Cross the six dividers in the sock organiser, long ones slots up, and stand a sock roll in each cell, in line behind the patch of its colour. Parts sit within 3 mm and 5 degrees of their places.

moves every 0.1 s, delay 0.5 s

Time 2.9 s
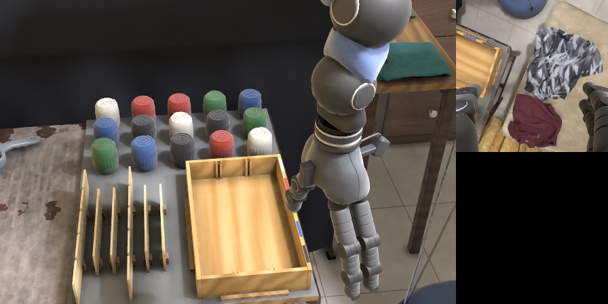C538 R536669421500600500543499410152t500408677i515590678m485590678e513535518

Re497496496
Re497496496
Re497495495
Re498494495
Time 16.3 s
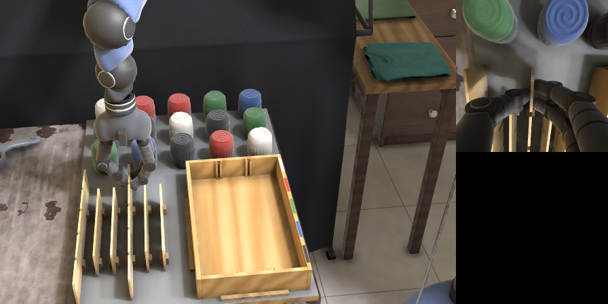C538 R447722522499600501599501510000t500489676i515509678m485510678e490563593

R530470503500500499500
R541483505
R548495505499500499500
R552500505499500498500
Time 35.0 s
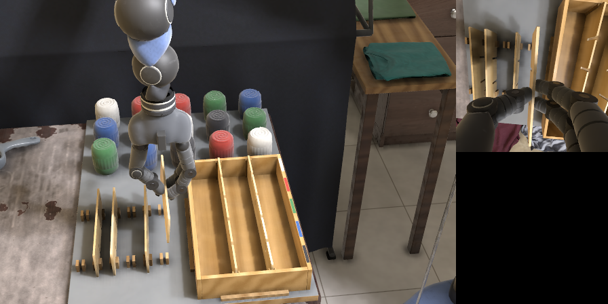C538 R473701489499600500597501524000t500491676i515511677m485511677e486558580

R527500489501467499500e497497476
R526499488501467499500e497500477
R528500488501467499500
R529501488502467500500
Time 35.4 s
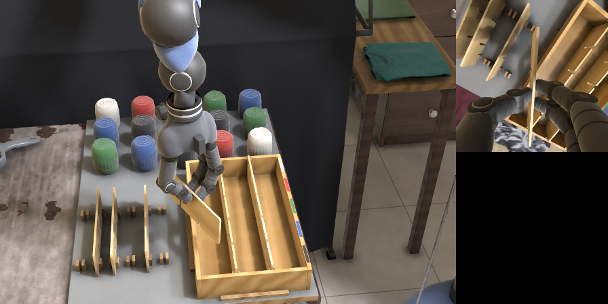C538 R485702483501600502574498567000t500491676i515511677m485511677e484558573

R528499487501469500500
R526501488501478499500
R522500491501489499500
R513499495500496500500
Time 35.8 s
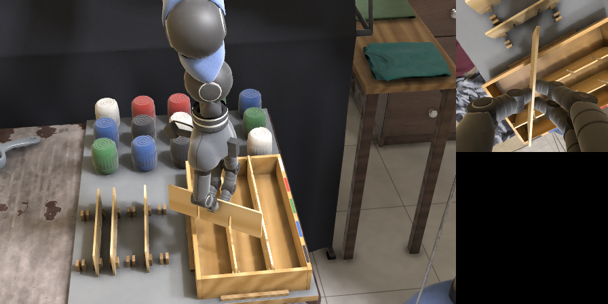C538 R497703478501600504531496595000t500491676i515511677m485511677e483557563

hold
hold
R501498501
hold
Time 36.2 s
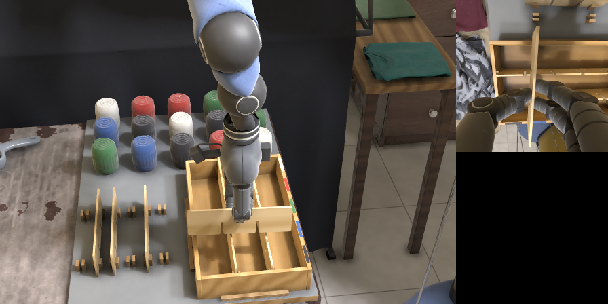C538 R508704473499600506492494599000t500491676i515511677m485511677e482558553

R503501498501500501500
R503505497502500502500
R503506498
R502505499
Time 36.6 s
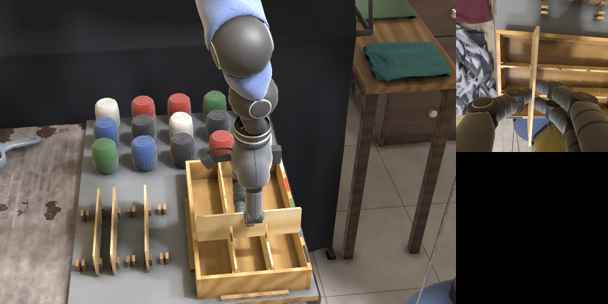C538 R510704472499600506490494599000t500491676i515511677m485511677e482558553

R501505501
R501507501
R501510500
R502513500
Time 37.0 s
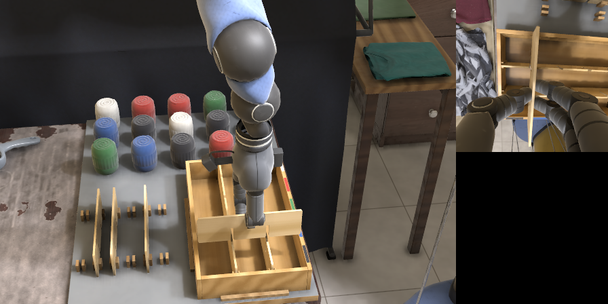C538 R510705471498600508490492599000t500491676i515511677m485511677e482559549

R502515500
R501516500
R501516501
R502515501
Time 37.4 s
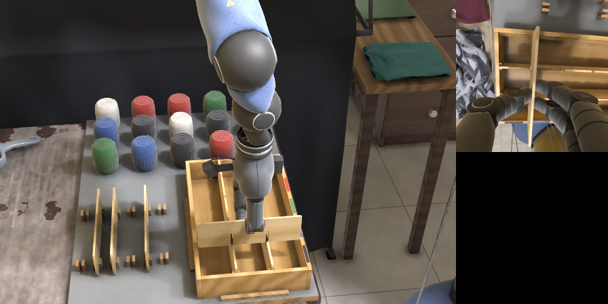C538 R510709471498600508490492599000t500491676i515511677m485511677e482561547

R501511500e501505493
R501507500e500502497
R502502500
hold
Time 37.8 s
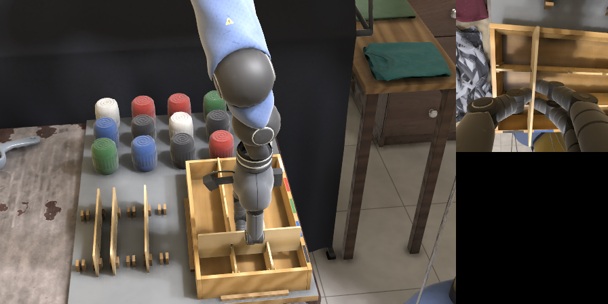C538 R510717471498600508490492599000t500491676i515511677m485511677e483566545

hold
hold
R501498500t500511495i500491496m500491496
R501497500t500499500i500499500m500499500
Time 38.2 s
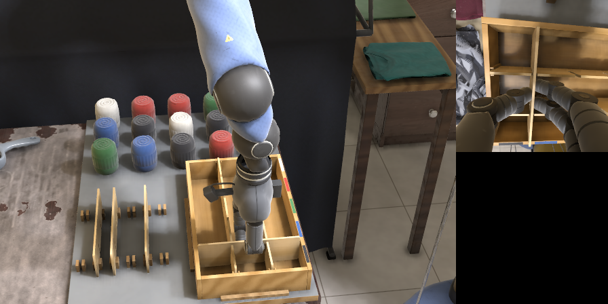C538 R510722471498600508490492599000t500491676i515511677m485511677e483567543

Rt500499500i500501500m500501500
R502497500
R502489500t500500499i500501500m500501500
R499479501t500498500i500503500m500503500
R488474506500505500500t500496499i500504499m500504499
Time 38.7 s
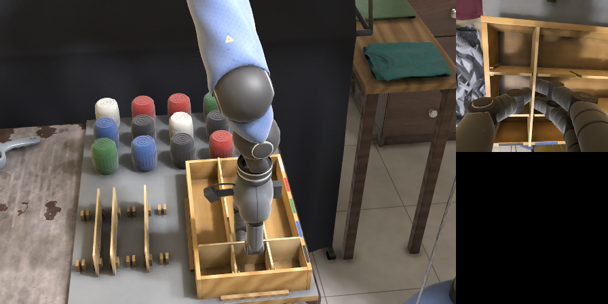C538 R510722471498600508490492599000t500490676i515511677m485511678e483567544

R476475510500513500500
R471485512499522500500t500496500i500501500m500501500
R470495512498528500500
R470499512498531500500i500500501m500500501e502502522
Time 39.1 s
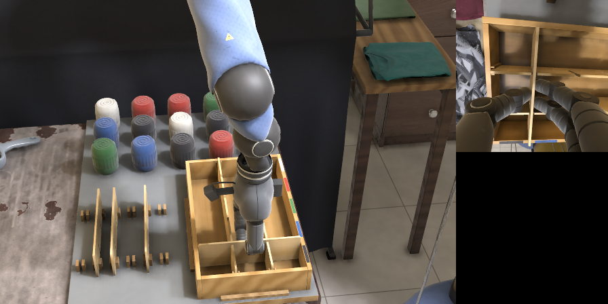C538 R510718471498600508490492599003t500488676i515513678m485513678e483565546

R471500511498531500500e502501522
R472499511498531501500e502502520
R473500512498532501500
R473499511498532501500
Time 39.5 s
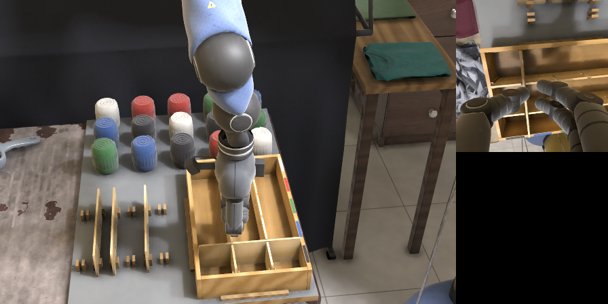C538 R499711475500600506515494599010t500484676i515516677m485516677e483562558

R473499511499531502500
R472500512499531502500
R472501511499531502500
R470502513499529502500e502502509
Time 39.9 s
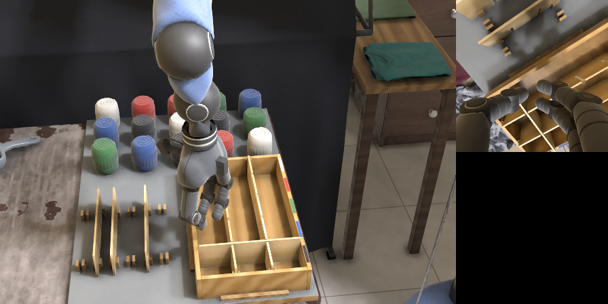C538 R486711480502600503559496580011t500483676i515516678m485516678e484562568

R470503512499526502500
R477505509499518502500
R485507507500508501500
R493504504500502501500
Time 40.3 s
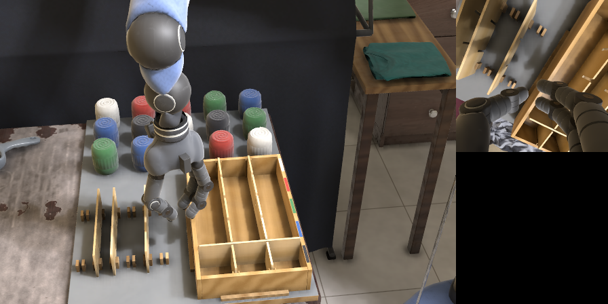C538 R473712486501600500590499543011t500483676i515516678m485516678e485564575

R499500501
hold
hold
R501506501501500500500e499502490
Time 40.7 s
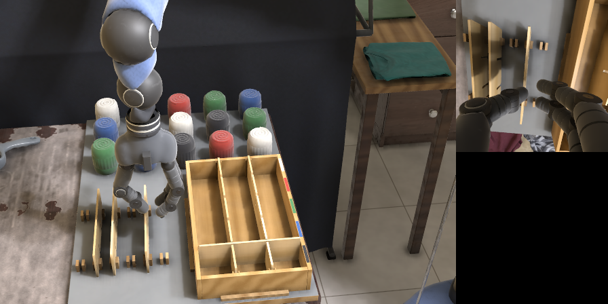C538 R461714490499600499599501511011t500483676i515516678m485516678e486565577

R500514501e498505484
R501515500501500500500
R502512501t500503500i500496500m500496500
R501505500t500504500i500495500m500495500
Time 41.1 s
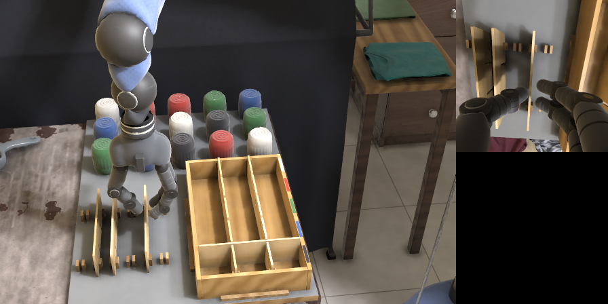C538 R460715491499600499599501510011t500483676i515516678m485516678e486565577

R501501500m500495500
R502499501t500504500i500495500m500495500
Rt500504500i500495500m500495500
Rt500499500i500495500m500498500
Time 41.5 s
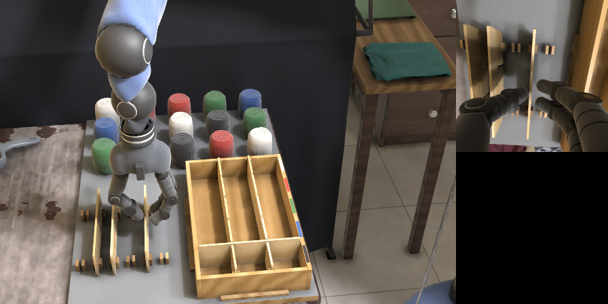C538 R460721491499600501599501510011t500483676i515516678m485516678e485567573

Rt500507497i500494497m500494497
Rt500516492i500489494m500488494
Rt500524487i500484491m500483491
Rt500522488m500484492
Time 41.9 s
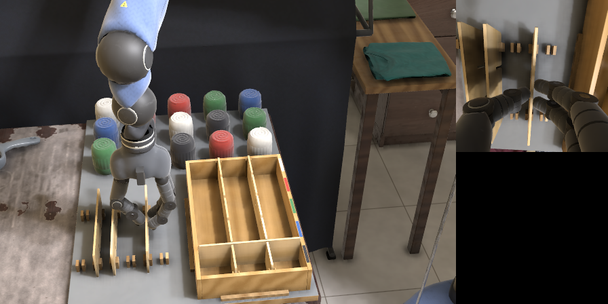C538 R460723491499600501599501510002t500487676i515511678m485511678e485568573

R501494500t500522489m500483492
R501488500
R502482500
R501477500
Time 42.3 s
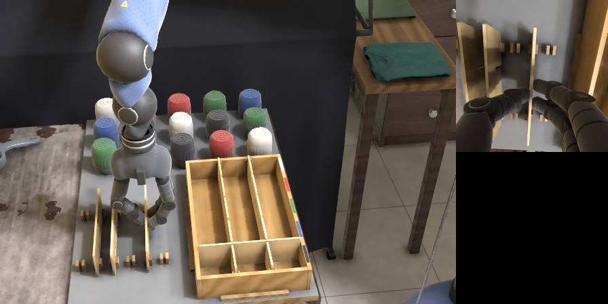C538 R460723491499600501599501510000t500488676i515509678m485509678e485568573

R501467500
R504459500500499500500
R516464499500493500500
R528475499501486499500e501491507
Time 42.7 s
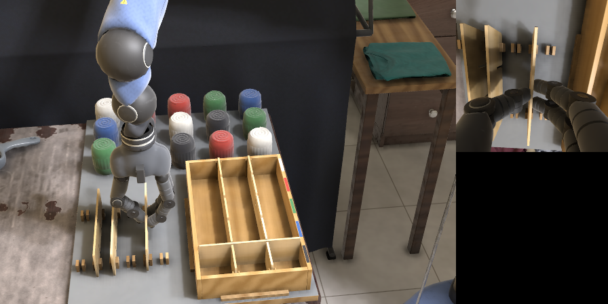C538 R460720491499600501599501510000t500488675i515509677m485509677e485566575

R531487498501478498500e499492498
R529497498501472498500e499496497
R528501498501469498500
R528500499501469498500
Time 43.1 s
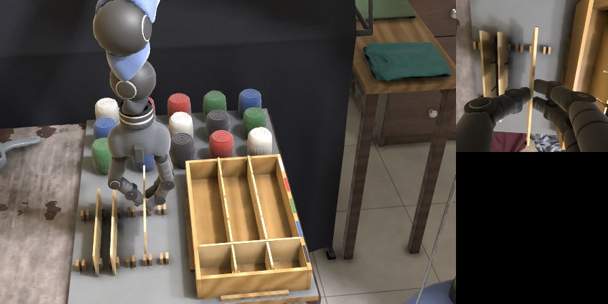C538 R461705491498600500599502512000t500488675i515509677m485509677e486561582

R528499499501469499500
R528500499501469499500
R528500499501470499500e498499490
R529500499502470498500e497497487
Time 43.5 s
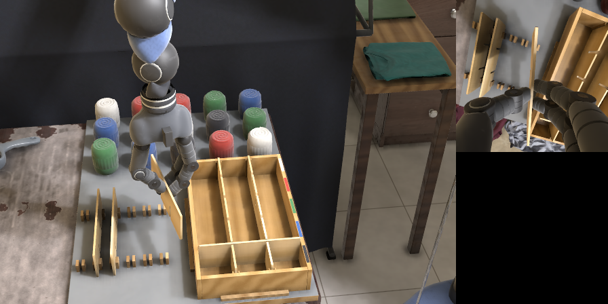C538 R474702490500600501588499547000t500488675i515509677m485509677e486559581

R528500498502470499500
R528500499501470499500
R530500499501471499500
R531500499501473500500
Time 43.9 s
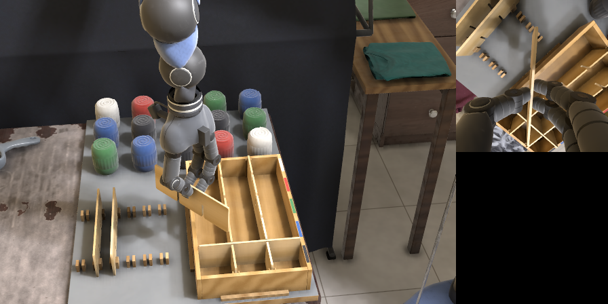C538 R485702490501600503557497582000t500488675i515509677m485509677e485558579

R527500499501482500500
R522500499501492500500
R513499499500497500500
hold
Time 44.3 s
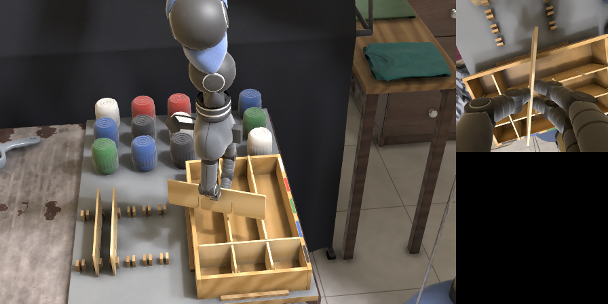C538 R497703489500600505514495599000t500488675i515509677m485509677e484558574

hold
hold
hold
R502502500e500500498
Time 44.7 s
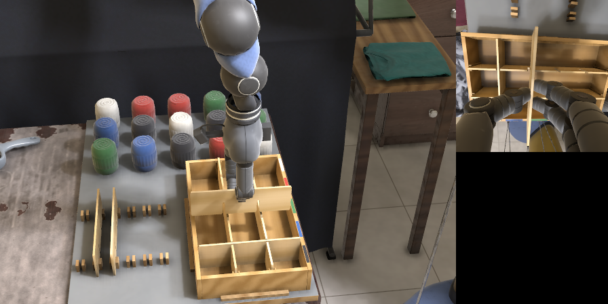C538 R508704488498600507490493599000t500489675i515509677m485509677e484559570

R502505500499499500500e500500500
R502505500
R502504500
R501505500
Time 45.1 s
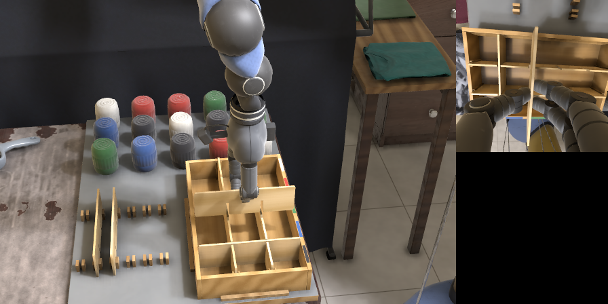C538 R508704488498600506490494599000t500489675i515509677m485509677e484559570

R501507500
R502510500
R502512500
R501515500
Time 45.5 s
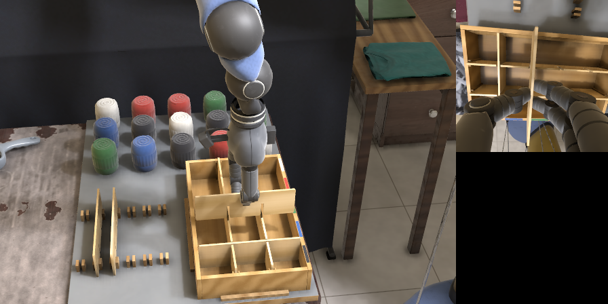C538 R508706488499600506489494599000t500489675i515509677m485509677e484559569

R501516500
R502516501
R502515501
R501511500
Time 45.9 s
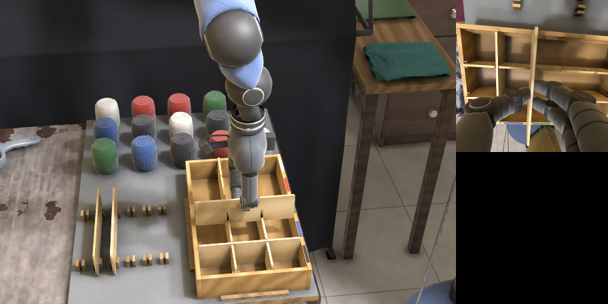C538 R508711488499600506489494599000t500489675i515509677m485509677e484562567

R501507500
hold
hold
hold
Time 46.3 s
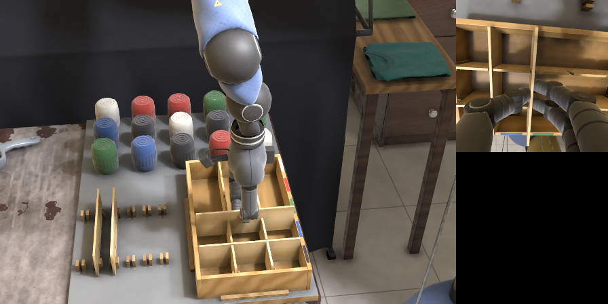C538 R508718488499600506489494599000t500489675i515509677m485509677e484566565

Rt500516492i500487494m500487494
Rt500506497i500496498m500496498
Rt500499500i500501500m500501500
R502496500
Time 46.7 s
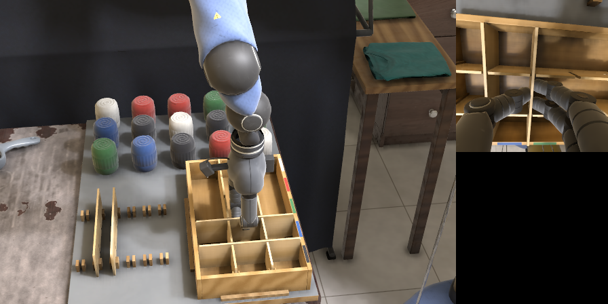C538 R508722488499600506489494599000t500489675i515509677m485509677e484567564

R502487500t500498500i500501500m500501500
R498478500500501500500t500498500i500502500m500502500e500489507
R485475501500505500500t500497500i500503500m500503500e500485513
R469477501500512500500
R462486501500521500500t500499500i500503500m500504500
R461495501499528500500t500499500i500503500
R462500500499532500500
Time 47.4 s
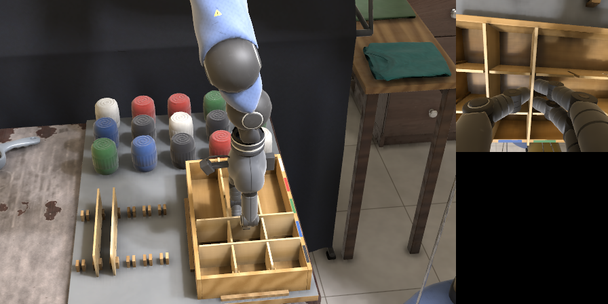C538 R508718488499600505489495599003t500486676i515511678m485511678e484564566

R463500500499533500500
R464499501499532501500m500501500e501501505
R464499501498532502500e501502504
R464500501499532502500e501504503
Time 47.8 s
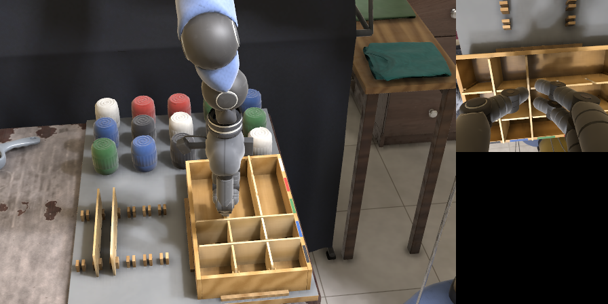C538 R494711488500600505513495599009t500483676i515514678m485514678e484561573

R464500501499532502500t500499501e500504499
R464499499499532502500
R463500500499532502500
R462501501499530502500
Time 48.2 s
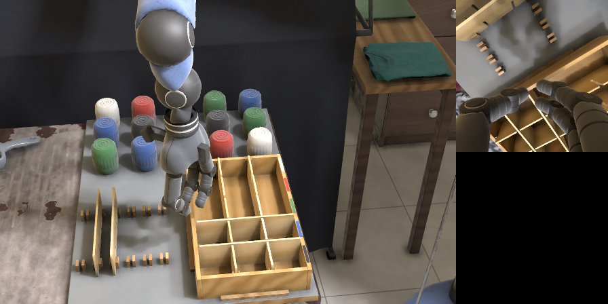C538 R477711488502600502559497580011t500483676i515516678m485516678e485562575

R463503501499525502500
R471505500500516502500
R481506500500507502500
R492504500500502501500
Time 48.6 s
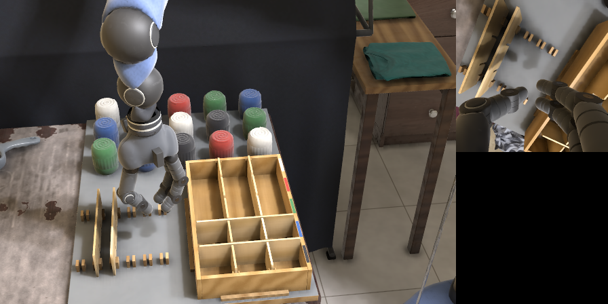C538 R460712489501600500591499542012t500482677i515516678m485516678e485564575

R499500501
hold
hold
R501506501501500501500
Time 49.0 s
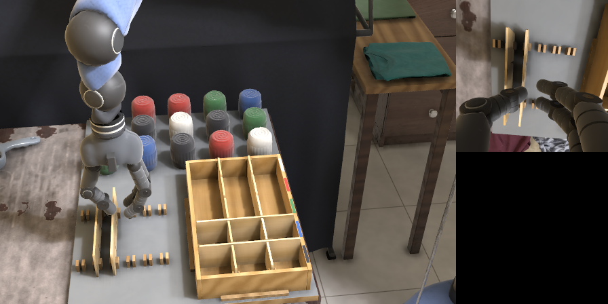C538 R445715489499600500599501511012t500482677i515516678m485517678e485567571

R501513501
R501515500501500500500
R501512501t500505500i500497500m500496500e499506488
R502506500i500496500m500495500
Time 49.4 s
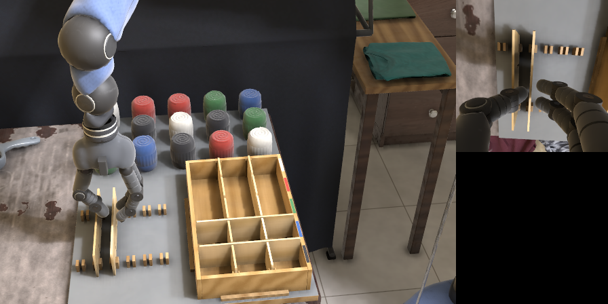C538 R444715489499600499599501510012t500482677i515516678m485517678e485567571

Rt500506500i500496500
R502498501t500506500i500496500m500495500
Rt500506500i500496500m500495500
Rt500501499i500500501m500499500
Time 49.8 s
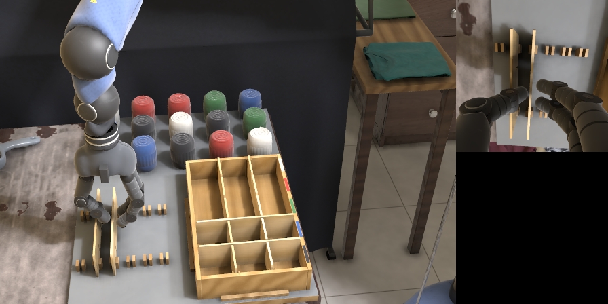C538 R444722489499600501599501510012t500482677i515516678m485516678e484569567

Rt500509495i500494497m500493497
Rt500518490i500487493m500487493
Rt500524487i500482491m500482491
hold
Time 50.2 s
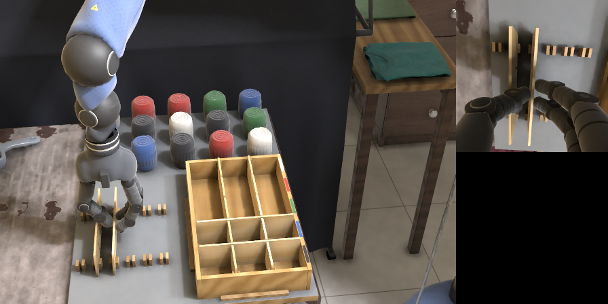C538 R444723490499600501599501510002t500488677i515512678m485512678e484569567

hold
hold
hold
hold
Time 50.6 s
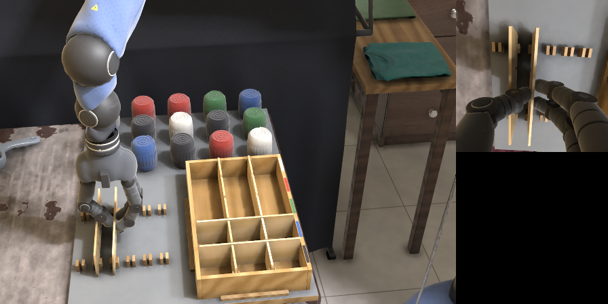C538 R444723490499600501599501510000t500490676i515511677m485511678e484569567

hold
hold
R501494500
R501488500
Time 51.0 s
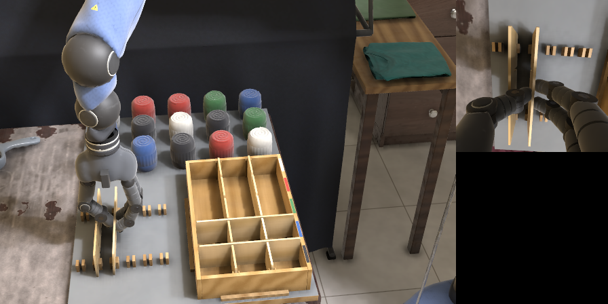C538 R444723490499600501599501510000t500490676i515511677m485510678e484569567

R502482500
R502476501
R502464500
R505456501500499500500
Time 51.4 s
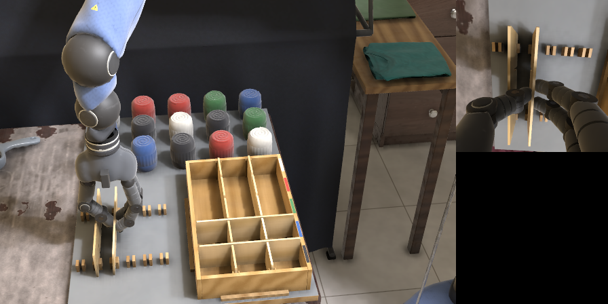C538 R444723490499600501599501510000t500490676i515511677m485510678e484569567

R520465505500493500500
R536479510501485499500e503489518
R541490510501477498500
R539497509501471498500
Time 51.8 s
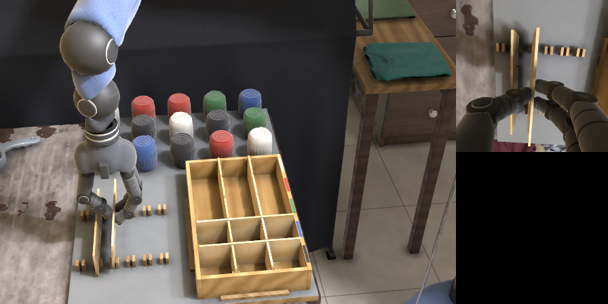C538 R444714490498600501599501510000t500490676i515511677m485510678e485565572

R538501509501469498500
R537501509501468498500
R537501509502468498500
R537500510502469498500e501499504
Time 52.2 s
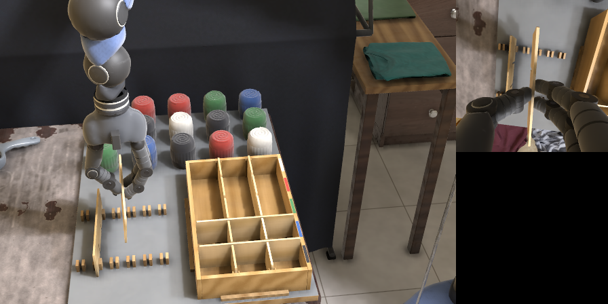C538 R454701492498600501597501526000t500490676i515511677m485510678e486559582

R537500509501469498500e501498504
R537500509501468499500t500521489m500482492e501499502
R537500509502468499500e500500500
R537500509502469499500e500501500
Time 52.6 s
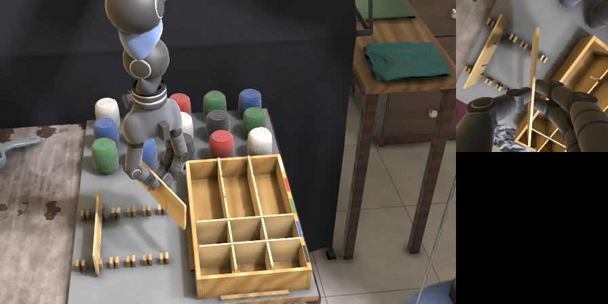C538 R470702496500600502573499568000t500490676i515511677m485510678e487559586

R538500509502472499500e500502501
R539500510501476499500e501502501
R533500508501485500500
R524499506501493500500
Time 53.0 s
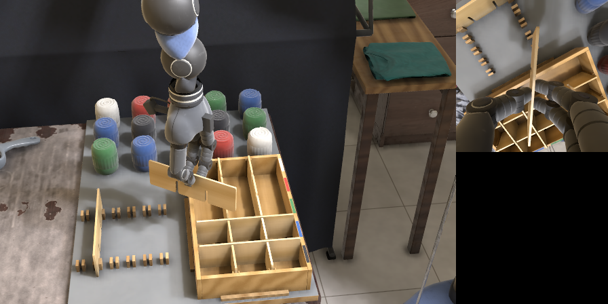C538 R486703500500600504533496594000t500490676i515511677m485510678e488558587

R513499503
R504499501500500499500
hold
R501498500
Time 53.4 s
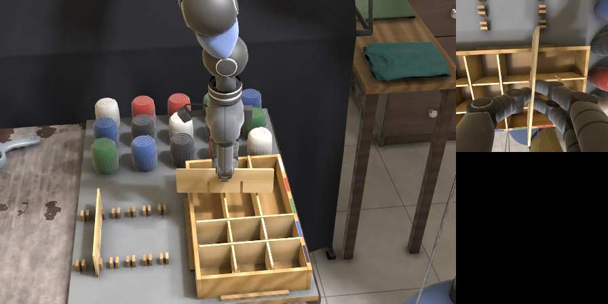C538 R502704504498600506493493600000t500490676i515511677m485510678e488559588

hold
R501501498
R501504497500499500500
R501505498
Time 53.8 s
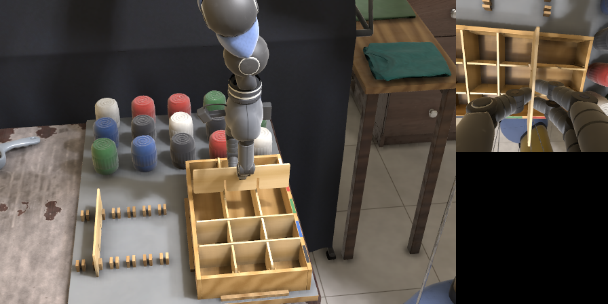C538 R506704505498600507490493599000t500490676i515511677m485510678e488559588

R501505499
R501505500
R502507501
R502510501
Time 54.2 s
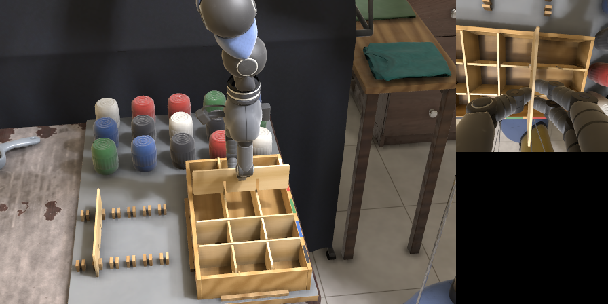C538 R506705504498600507489493599000t500490676i515511677m485510678e487560586

R501513500
R501515500
R502516500
R501516500
